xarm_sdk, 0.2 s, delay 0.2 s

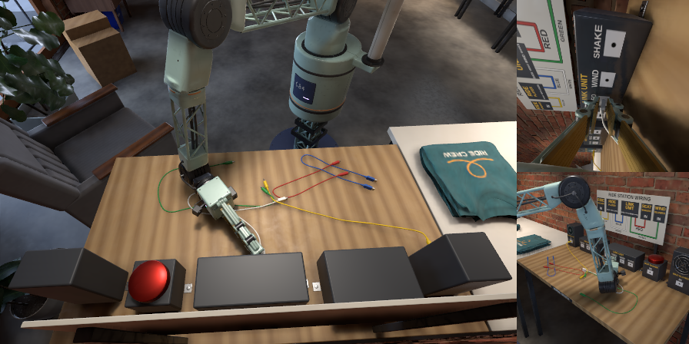R 834 392 53, 10 99 -7, -6 -7 -100, 18. Camera 983 574 770, -40 -42 -82, -71 70 -1
arm.set_servo_cartesian([833.8, 392.4, 53.4, -94.2, 2.8, -6.1])
arm.set_gripper_position(86)

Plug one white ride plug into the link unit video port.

arm.set_servo_cartesian([831.4, 393.3, 54.1, -94.1, 2.9, -6.0])
